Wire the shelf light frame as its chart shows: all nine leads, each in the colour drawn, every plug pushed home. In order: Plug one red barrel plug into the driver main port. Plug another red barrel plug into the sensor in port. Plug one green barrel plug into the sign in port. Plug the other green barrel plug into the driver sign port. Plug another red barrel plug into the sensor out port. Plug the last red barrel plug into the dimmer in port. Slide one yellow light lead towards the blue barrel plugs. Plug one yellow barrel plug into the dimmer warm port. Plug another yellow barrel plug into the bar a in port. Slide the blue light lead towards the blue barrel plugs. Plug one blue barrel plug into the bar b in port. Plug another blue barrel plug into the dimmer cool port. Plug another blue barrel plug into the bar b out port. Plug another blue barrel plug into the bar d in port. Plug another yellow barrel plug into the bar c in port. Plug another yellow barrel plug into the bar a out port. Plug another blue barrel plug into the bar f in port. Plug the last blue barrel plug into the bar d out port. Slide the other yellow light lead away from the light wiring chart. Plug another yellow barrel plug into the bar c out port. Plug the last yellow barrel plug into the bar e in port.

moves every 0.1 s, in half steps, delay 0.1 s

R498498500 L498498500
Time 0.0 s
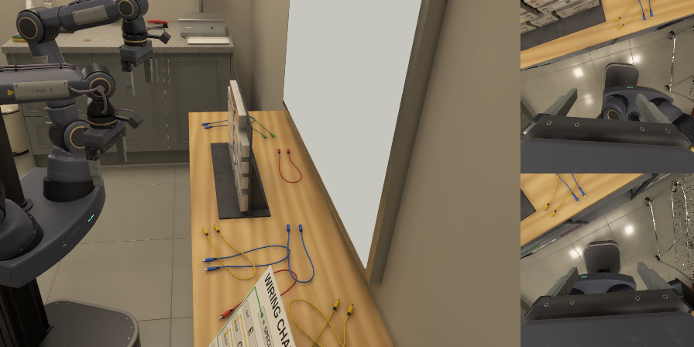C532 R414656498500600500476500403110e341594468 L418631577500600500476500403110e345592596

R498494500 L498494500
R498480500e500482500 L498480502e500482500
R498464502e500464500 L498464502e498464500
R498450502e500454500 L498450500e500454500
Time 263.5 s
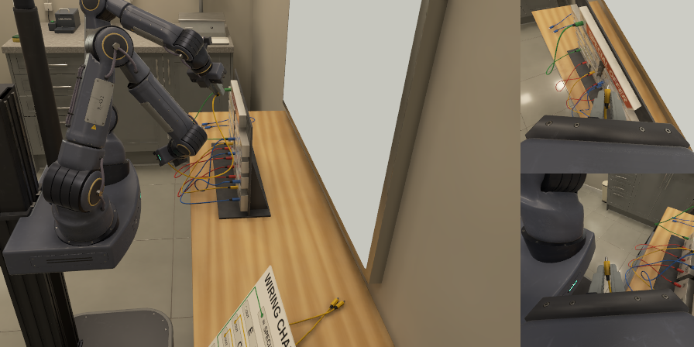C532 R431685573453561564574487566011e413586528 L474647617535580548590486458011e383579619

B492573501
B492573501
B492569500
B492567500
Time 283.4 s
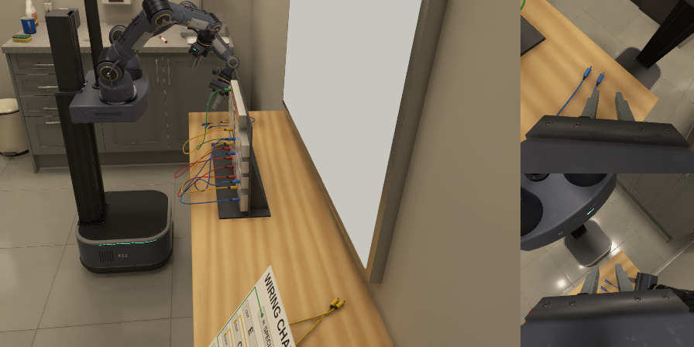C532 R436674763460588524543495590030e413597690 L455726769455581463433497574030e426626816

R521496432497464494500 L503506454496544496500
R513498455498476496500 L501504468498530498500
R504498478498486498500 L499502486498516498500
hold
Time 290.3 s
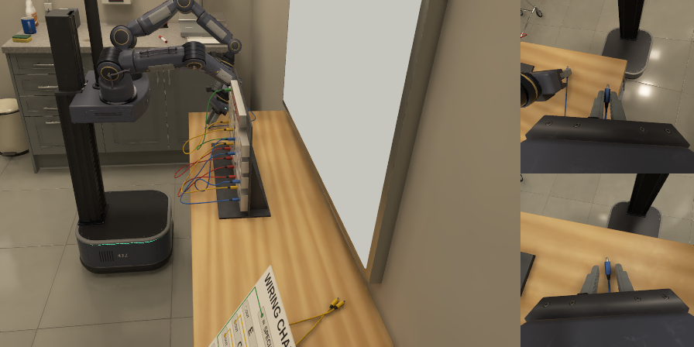C532 R453740749452585479459500591030e443644709 L457714797459584465469523592010e420618833

hold
hold
hold
R498500500500498500470
hold
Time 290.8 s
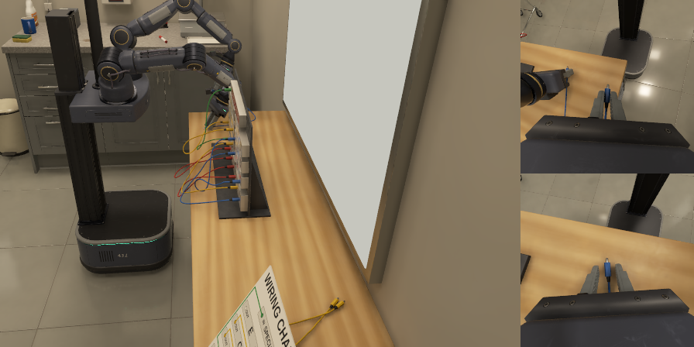C532 R452742748453585479459500591030e443646709 L457714797459584465469523592010e420618833

R498498500500500500500
hold
hold
hold
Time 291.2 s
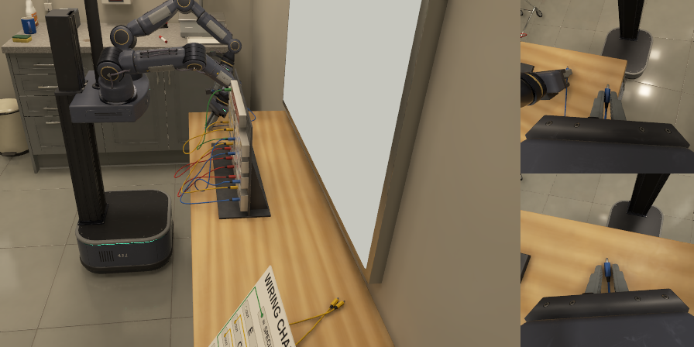C532 R452742748453585478458500591012e443646709 L457714797459584465469523592010e420618833

hold
hold
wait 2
R500478500 L500482500
R500454500 L502464500
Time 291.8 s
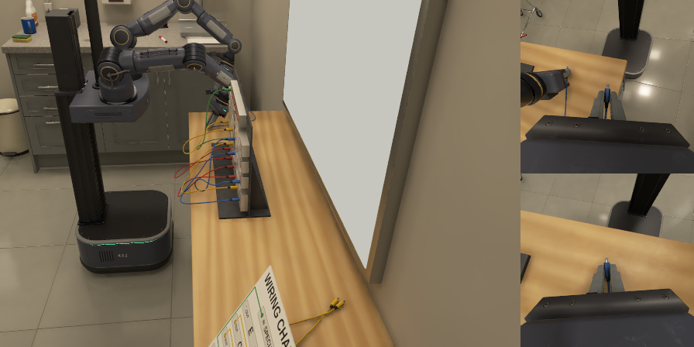C532 R452742748452585478458500591010e443646709 L457714797459584465469523592010e420618833

R500434500 L504448498
R502424498 L504442496500498500500
R508410499500502500500 L503438492500492502500
R512400499500504500500 L497438490500486502500
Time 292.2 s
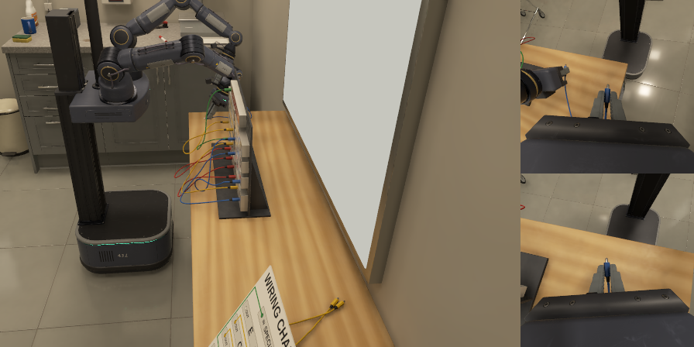C532 R453727748453586479458500591010e441637707 L459703797460584465468523592010e417614833

R518384500500504500500 L494432485500478502500
R518376500500506502500 L488428481502470502500
R512374501498520502500 L482424476502460502500e452444497
R504378504498534504500 L479422472502454504500
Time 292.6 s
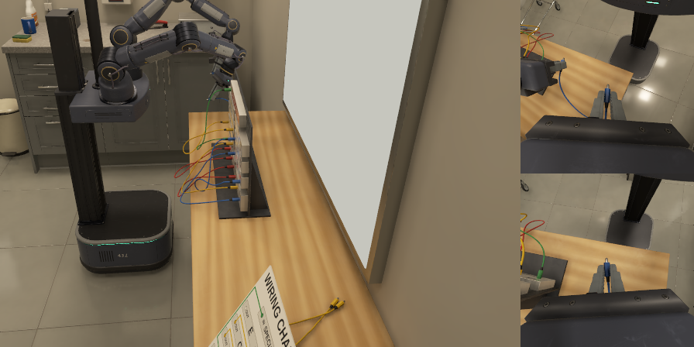C532 R457703748452585481463500593010e437625706 L457688793466584458451522584010e410605834

R491400509499548506500 L477420469502450504500
R484420514499560506500 L479418468502448504500
R478436514499564506500 L477418469502448504500
R478440516501564506500 L477420469501450506500
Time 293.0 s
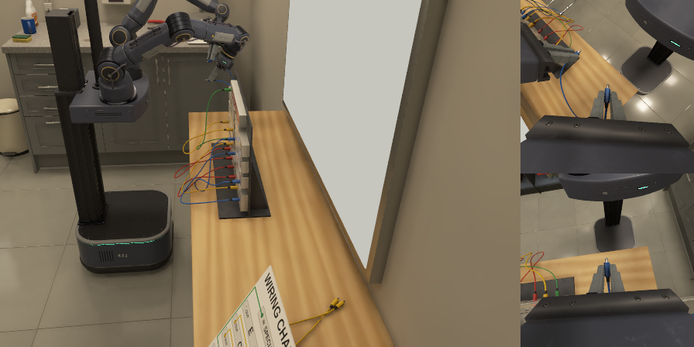C532 R455683751445584500500500600010e431615701 L453671787481584449423519560010e396592834

R478440516503562506500 L477422469499450506500
R478438516503562506500 L477420469500450504500
R478440514503564506500 L477420469500450504500
R478440514504564504500 L479420470499450506500
